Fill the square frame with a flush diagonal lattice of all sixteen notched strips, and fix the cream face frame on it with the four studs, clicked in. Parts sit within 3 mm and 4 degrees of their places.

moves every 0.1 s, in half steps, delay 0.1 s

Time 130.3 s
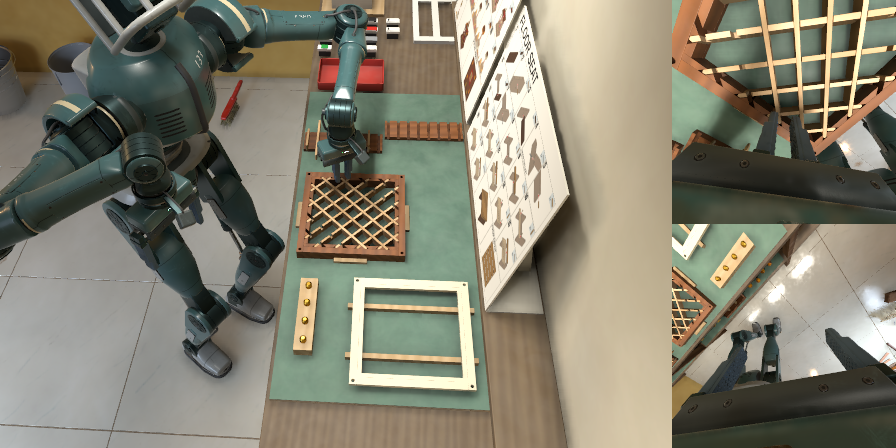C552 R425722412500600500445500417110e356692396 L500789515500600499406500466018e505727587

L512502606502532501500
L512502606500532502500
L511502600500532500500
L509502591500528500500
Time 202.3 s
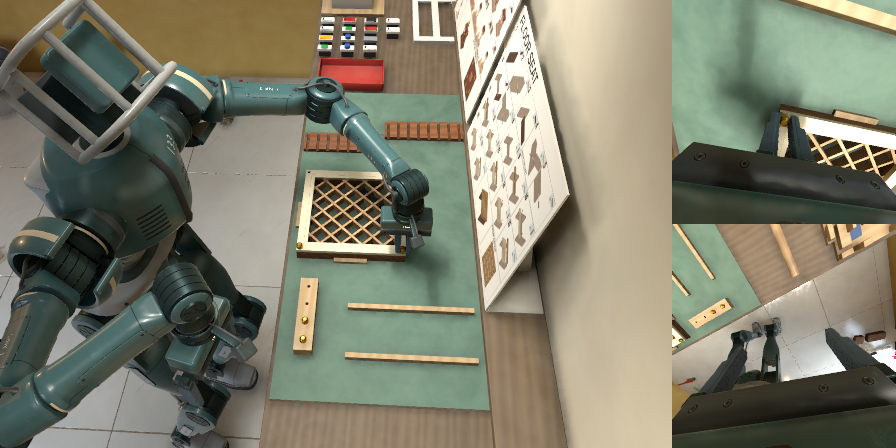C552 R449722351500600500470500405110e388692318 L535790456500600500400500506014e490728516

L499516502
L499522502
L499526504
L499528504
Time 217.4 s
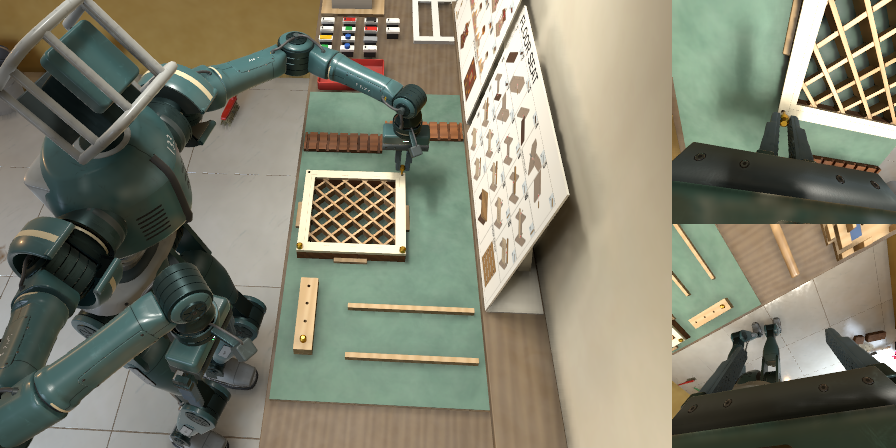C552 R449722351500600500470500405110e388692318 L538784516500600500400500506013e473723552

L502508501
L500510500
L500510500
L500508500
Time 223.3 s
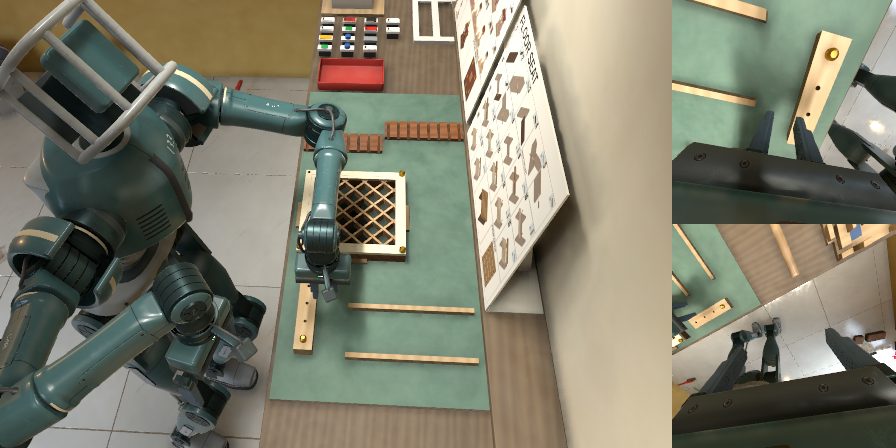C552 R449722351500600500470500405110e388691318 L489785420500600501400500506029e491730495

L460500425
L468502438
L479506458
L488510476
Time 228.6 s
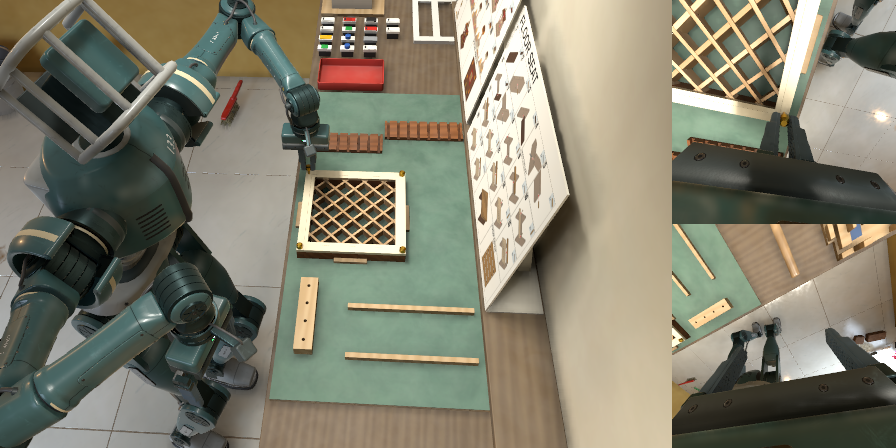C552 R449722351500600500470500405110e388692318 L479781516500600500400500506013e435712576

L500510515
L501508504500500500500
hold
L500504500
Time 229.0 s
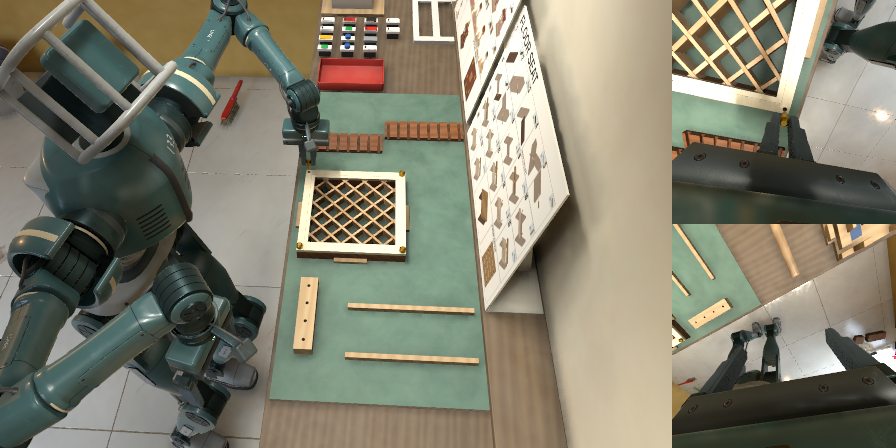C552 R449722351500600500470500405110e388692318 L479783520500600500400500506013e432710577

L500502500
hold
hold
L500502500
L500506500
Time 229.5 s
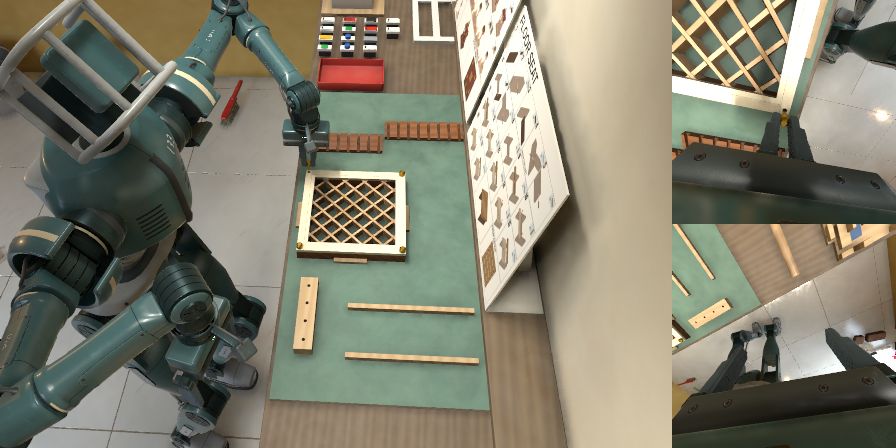C552 R449722351500600500470500405110e388692318 L479784520500600500400500506013e433711577

L498510500
L498510500
L500510498
L500510498
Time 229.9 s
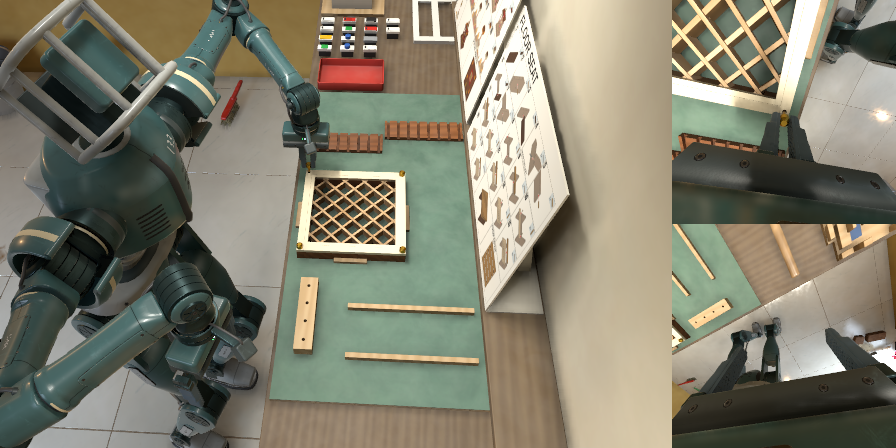C552 R449722351500600500470500405110e388692318 L478785520500600500400500506013e433711576

L500510500
L500508500
L500508500
L500510500
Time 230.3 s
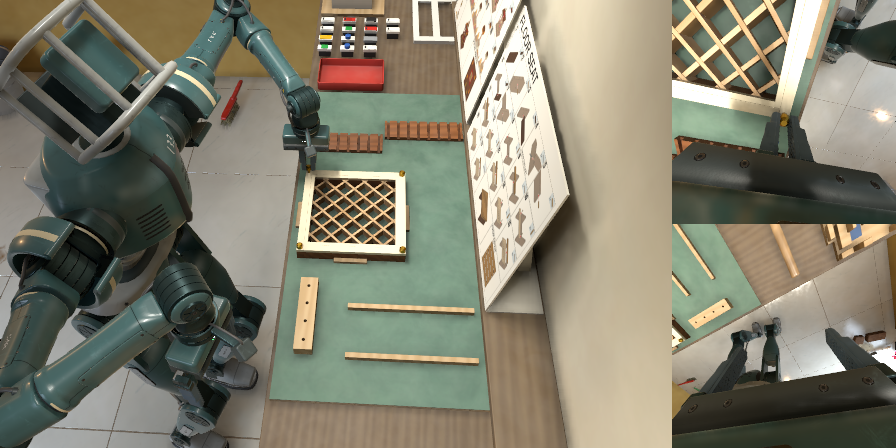C552 R449722351500600500470500405110e388692318 L478787520500600500400500506013e434711576

L500510500
L500508500
hold
hold
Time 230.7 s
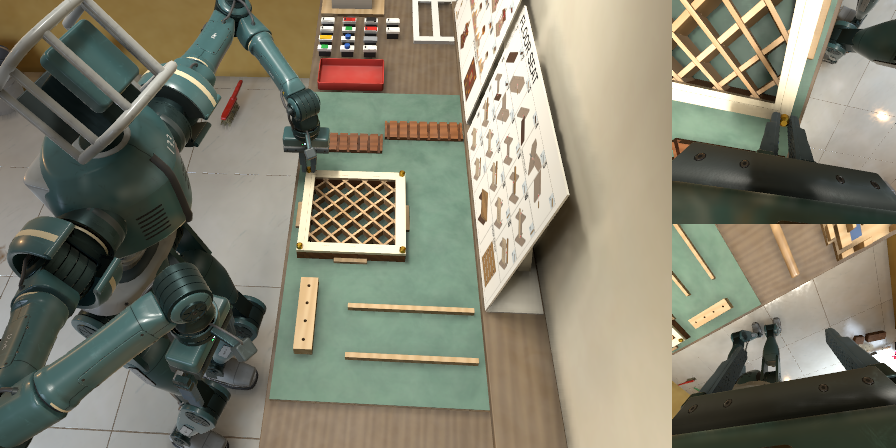C552 R449722351500600500470500405110e388692318 L478789520500600500400500506013e434711576

hold
L500504500
L500508500
L498510500
L498514500
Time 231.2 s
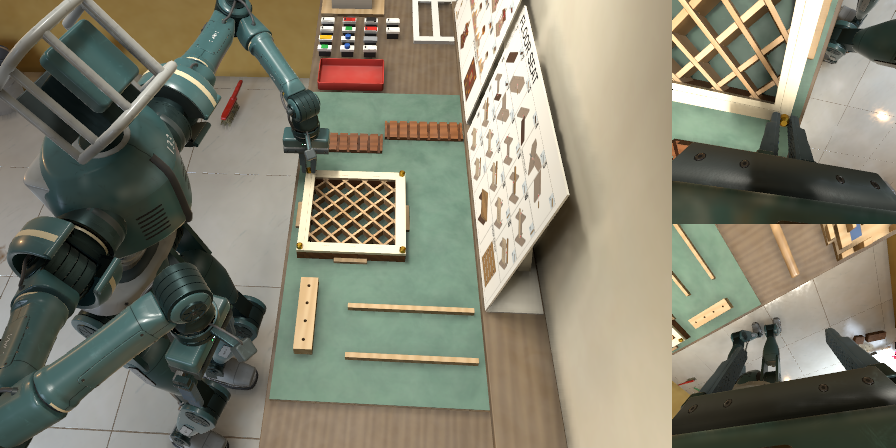C552 R449721351500600500470500405110e388691318 L478790520501600500400501506013e434711576

L498518500
L497522503
hold
hold
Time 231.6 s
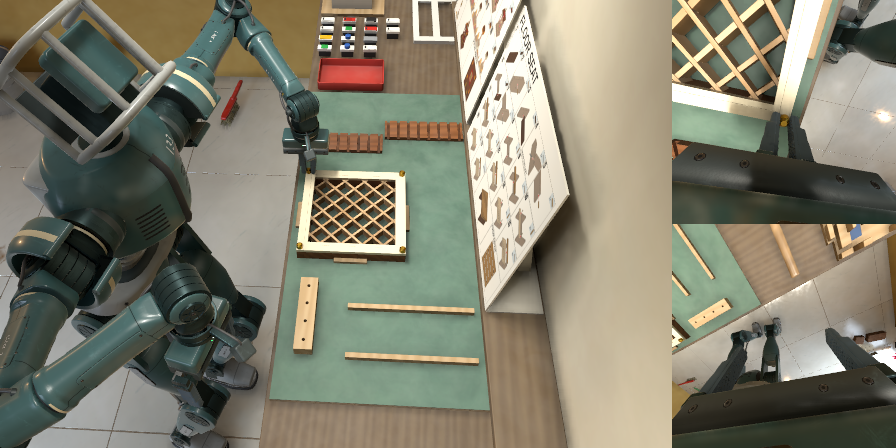C552 R449722351500600500470500405110e388691318 L478790520501600500400501506014e434711576

hold
L500506500
L500500500
L500496500
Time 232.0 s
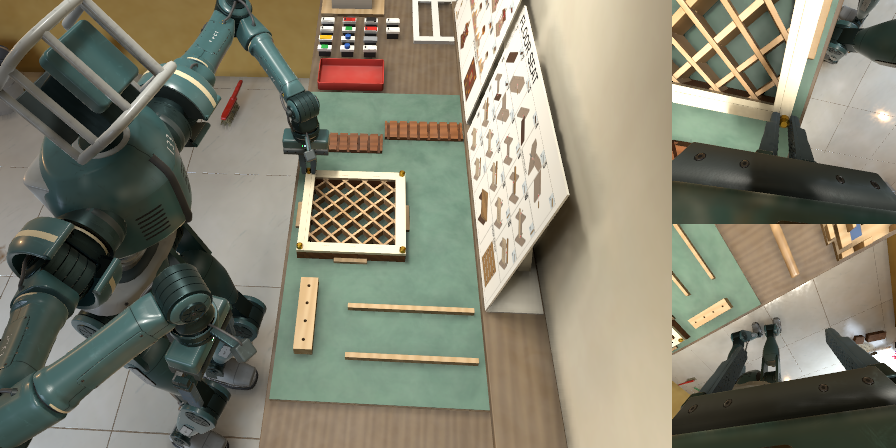C552 R449722351500600500470500405110e388692318 L478791520501600500400501506014e435711576

hold
L502494500
hold
hold
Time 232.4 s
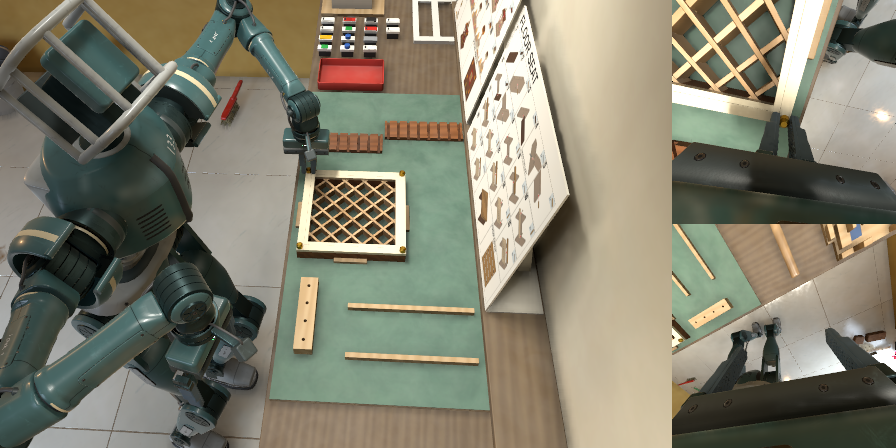C552 R449721351500600500470500405110e388692318 L478790520500600500400500506014e435711576

L500498500
hold
L500500500
L500502500500500500511
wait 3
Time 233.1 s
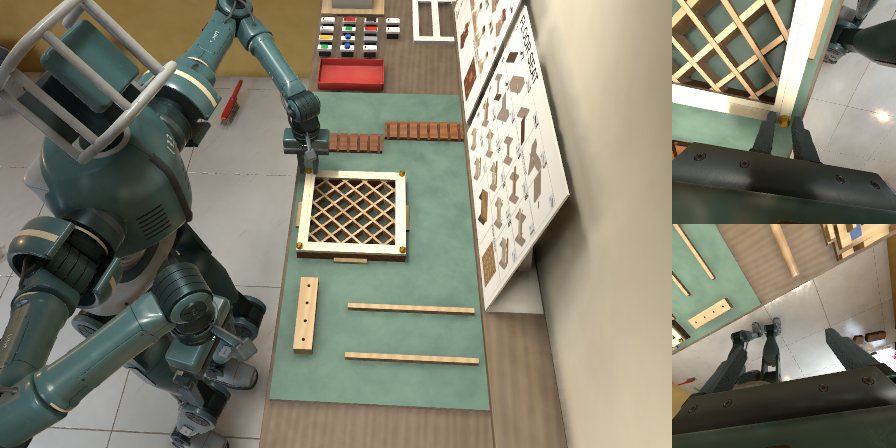C552 R449721351500600500470500405110e388691318 L478791520500600500400500506025e435711576

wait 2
L500490500500500500536
L500476500e491502504
L500452502e481500505
L500434508
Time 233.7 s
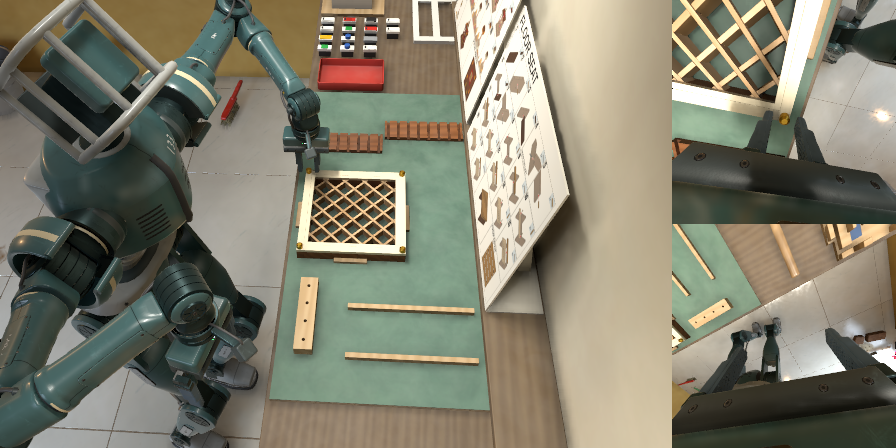C552 R449722351500600500470500405110e388692318 L478788520500600500400500506036e434711576

L503426536
L504430563
L503436578
L506442579e441494505
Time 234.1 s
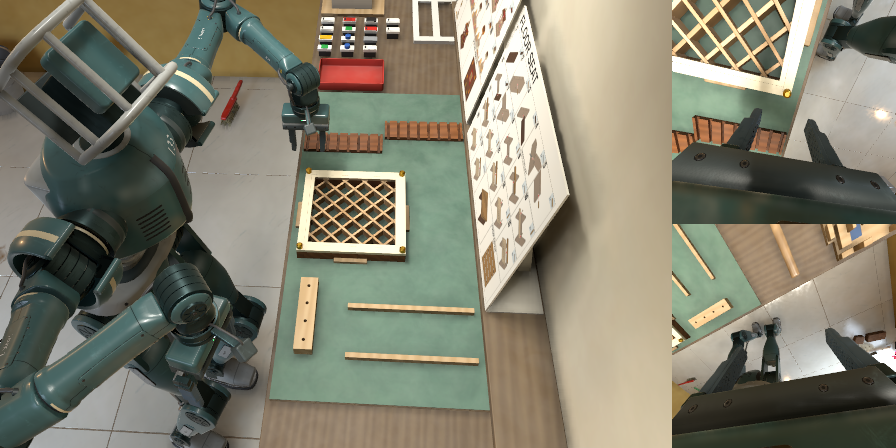C552 R449722351500600500470500405110e388692318 L479773527501600500400501506061e424709578

L505452569
L503464553
L501474537
L502484522500500500500
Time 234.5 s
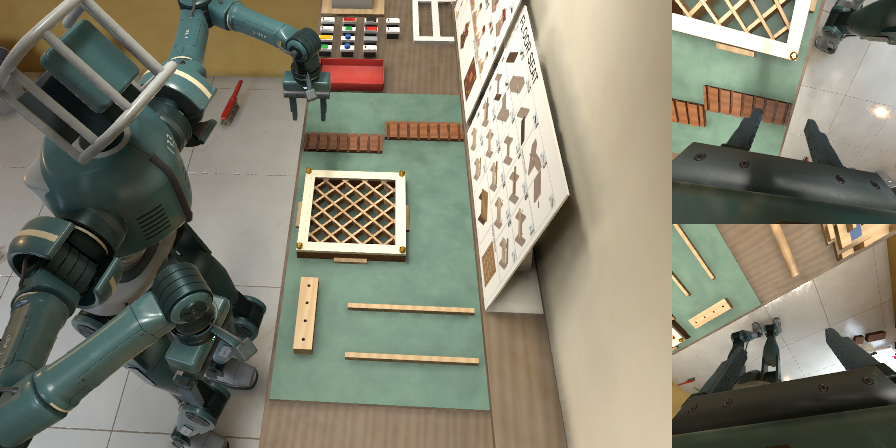C552 R449721351500600500470500405110e388692318 L480763542501600500400501506061e414708578

hold
L501498504
hold
hold
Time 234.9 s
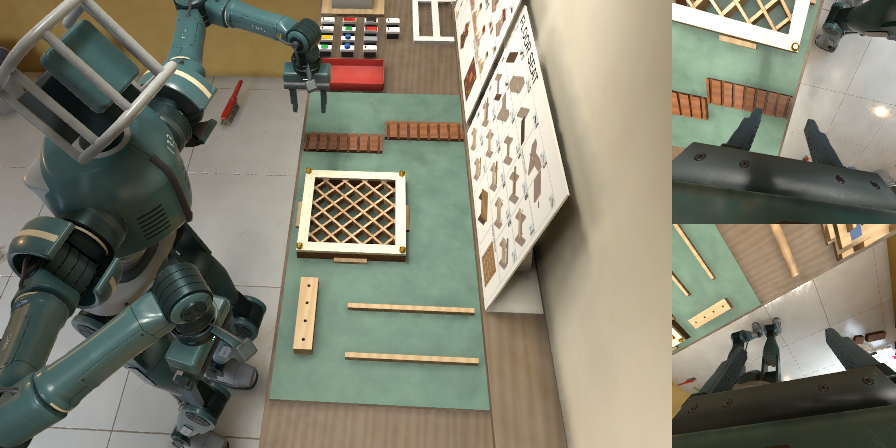C552 R449722351500600500470500405110e388692318 L480760545501600500400501506061e412707578

hold
hold
hold
hold
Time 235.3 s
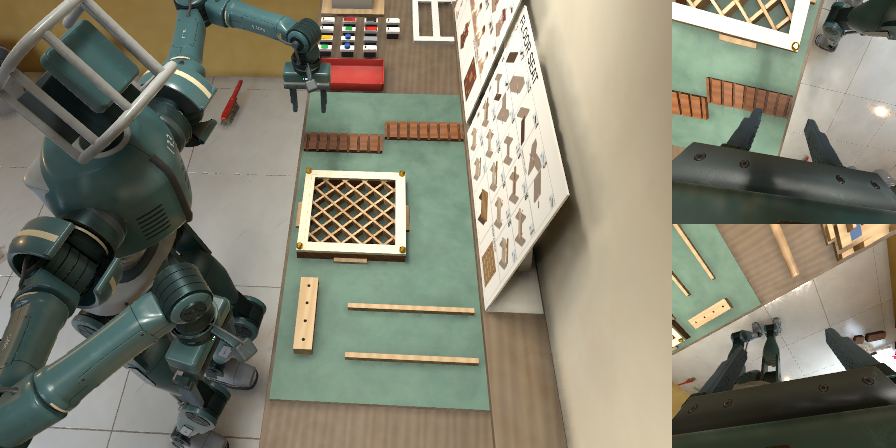C552 R449722351500600500470500405110e388692318 L480760545501600500400501506061e412707578

hold
hold
hold
hold
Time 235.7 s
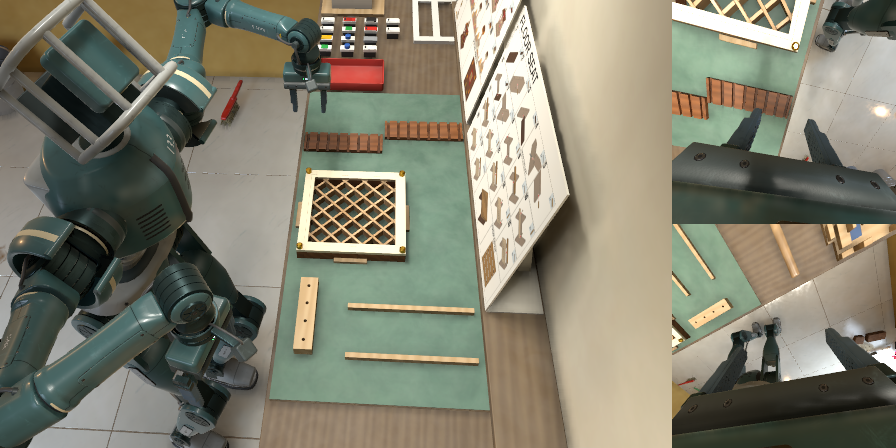C552 R449722351500600500470500405110e388692318 L480760545501600500400501506061e412707578

done
